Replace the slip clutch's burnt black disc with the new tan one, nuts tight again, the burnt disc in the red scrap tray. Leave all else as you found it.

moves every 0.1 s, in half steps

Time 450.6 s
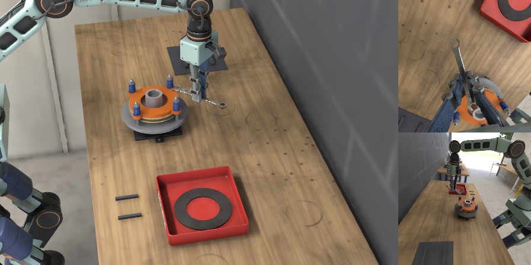C539 R495763627500600500451500413012e408686621

R482500617500412500500
R481498613500412500500
R483498613502412500500
R484500615502410502500
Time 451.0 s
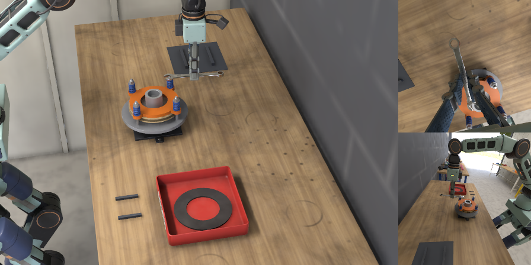C539 R491763653500600500517499401012e408686629

R484500615502412502500
R483502613502412500500
R483506600502418500500
R489520563500448500500
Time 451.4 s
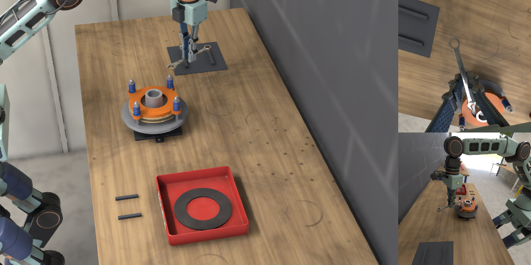C539 R488763677500600500574500433012e410691638

R494532525500480500500
R497532505
R500522498502500500500
R500512498
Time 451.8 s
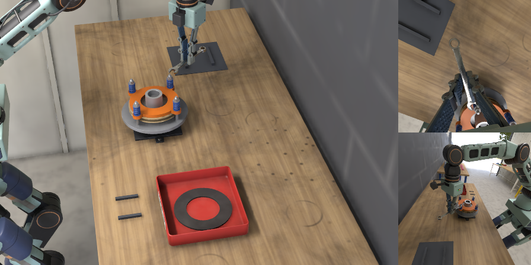C539 R487770680500600500580500440012e411692639

hold
hold
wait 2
R500498498
R497498492
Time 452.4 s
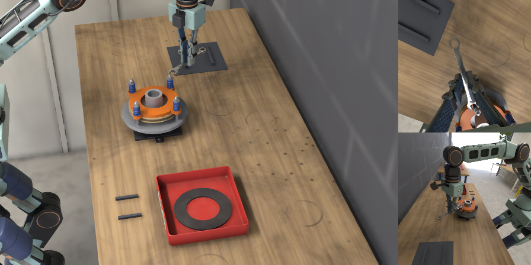C539 R487770680500600500580500440012e411692639

R496500489
R496500489
R496500491e500496488
Re500498490
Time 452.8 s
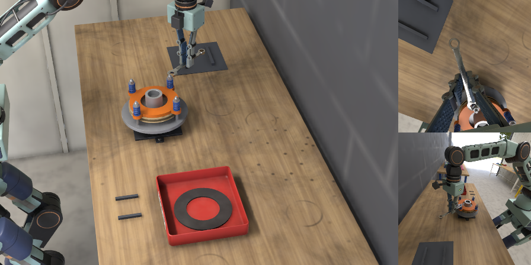C539 R486770678500600500580500440012e410690636

R497500496
R498498498
R497498496
R497500494
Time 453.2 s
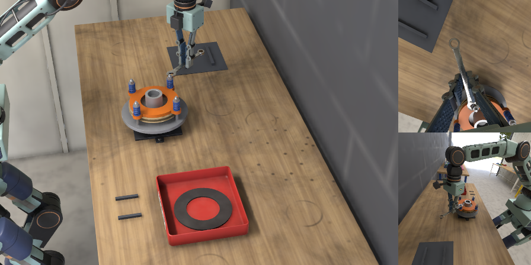C539 R486770677500600500580500440012e410690636

R496502491
R496502489
R496500491
R499500494
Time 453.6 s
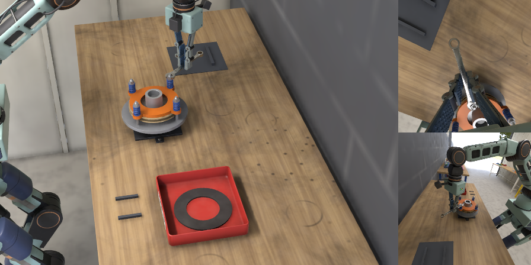C539 R485770675500600500580500440012e409688634

R500500498
hold
hold
R503500495500506500500
R507500493500514500500
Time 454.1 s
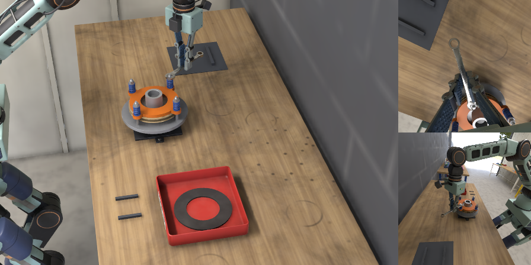C539 R485770675500600500579500438012e409688634

R512500488498524500500
R514500485498530500500
R515500483500534500500
R515500481500534498500
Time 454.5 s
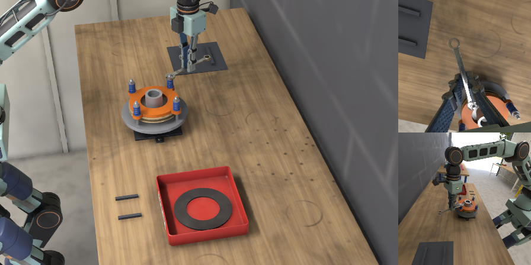C539 R488770672499600500564501423012e410690635

R513500479498532498500
R513500479498532500500
R512500478498532500500
R510500476498532498500
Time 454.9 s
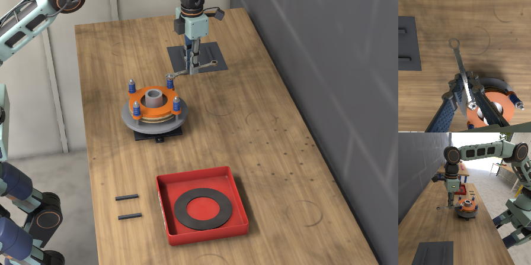C539 R491770668499600500543501410012e411691634

R510500474498532498500
R507500472498532500500
R507500470498532500500
R505500471498532500500
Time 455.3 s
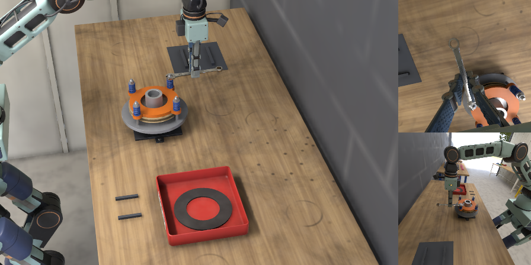C539 R492770664500600501520501402012e411691633

R503500469498532500500
R503500469498532500500
R501500469498528500500
R499500474496522501500
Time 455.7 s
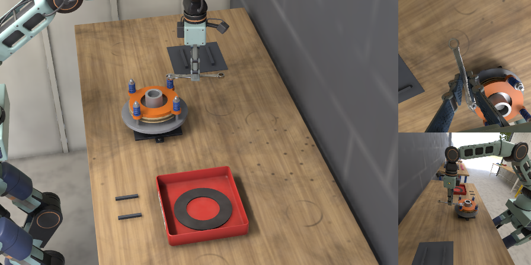C539 R493770660500600502498502400012e410690632

R498500480496514501500
R499500484
hold
hold
R499500484496504501500
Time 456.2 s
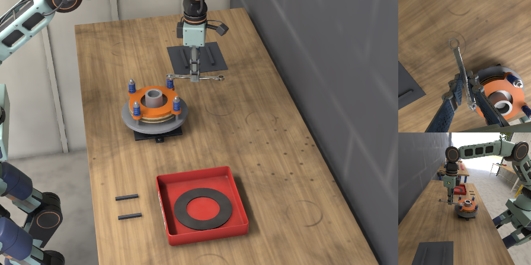C539 R493770659500600501492501400012e410689632

R497500480496512501500
R496500476496516501500
R496500476498518500500
R495500474496518501500
